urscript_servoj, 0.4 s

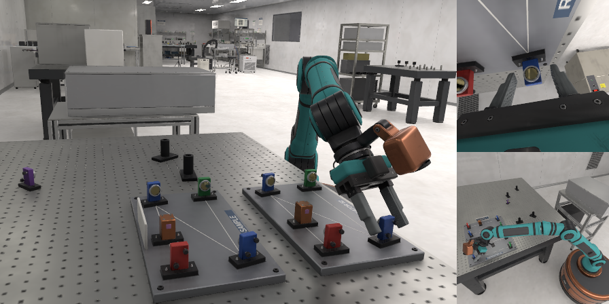R joints -32 41 57 32 49 -51, 947 663 51, 25 63 -73, -93 37 0, 59. Base. Camera 1641 862 354, -75 -61 -26, -64 77 3
servoj([-0.5611, 0.7227, 0.9925, 0.5629, 0.8590, -0.8824])
rq_move(117)
set_base([0.000, 0.000, 0.0000])

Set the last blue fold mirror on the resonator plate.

servoj([-0.5731, 0.6222, 1.0200, 0.4554, 0.8659, -0.6968])
set_base([0.000, 0.000, -0.0001])
